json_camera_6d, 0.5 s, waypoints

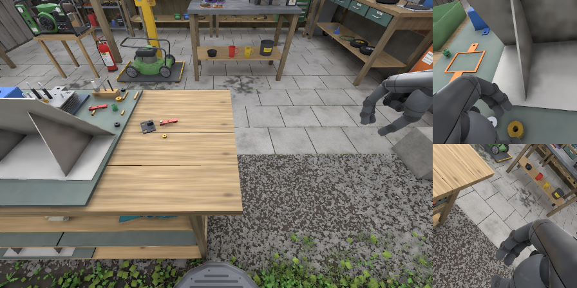R 334 -42 367, 0 67 74, -26 -72 65, 20, tips 15 30 124, 24 64 125, 7 64 125, -10 40 66, -21 39 59. L -730 114 477, 30 50 81, 50 64 -58, 37, tips 15 -21 125, 24 -73 125, 6 -73 125, -10 -40 66, -21 -39 59. Base. Head 0 45. Camera 490, 0 -67 -75
{"right": {"position": [0.334, -0.042, 0.367], "rotation": [-0.966, 0.190, -0.175, -0.258, -0.719, 0.645], "gripper": 0.020, "thumb": [0.015, 0.030, 0.124], "index": [0.024, 0.064, 0.125], "middle": [0.007, 0.064, 0.125], "ring": [-0.010, 0.040, 0.066], "little": [-0.021, 0.039, 0.059]}, "left": {"position": [-0.730, 0.114, 0.477], "rotation": [0.811, -0.582, 0.059, 0.503, 0.643, -0.578], "gripper": 0.037, "thumb": [0.015, -0.021, 0.125], "index": [0.024, -0.073, 0.125], "middle": [0.006, -0.073, 0.125], "ring": [-0.010, -0.040, 0.066], "little": [-0.021, -0.039, 0.059]}, "base": [0.000, 0.000, 0.000], "head": [0.001, 0.787]}

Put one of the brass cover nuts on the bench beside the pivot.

{"right": {"position": [0.334, -0.042, 0.367], "rotation": [-0.966, 0.190, -0.175, -0.258, -0.719, 0.645], "gripper": 0.020, "thumb": [0.015, 0.029, 0.125], "index": [0.024, 0.064, 0.125], "middle": [0.007, 0.064, 0.125], "ring": [-0.010, 0.040, 0.065], "little": [-0.022, 0.039, 0.059]}, "left": {"position": [-0.727, 0.113, 0.478], "rotation": [0.811, -0.581, 0.059, 0.503, 0.643, -0.578], "gripper": 0.037, "thumb": [0.015, -0.021, 0.125], "index": [0.024, -0.073, 0.125], "middle": [0.006, -0.073, 0.125], "ring": [-0.010, -0.040, 0.066], "little": [-0.020, -0.039, 0.059]}, "base": [0.000, 0.000, 0.000], "head": [0.001, 0.787]}
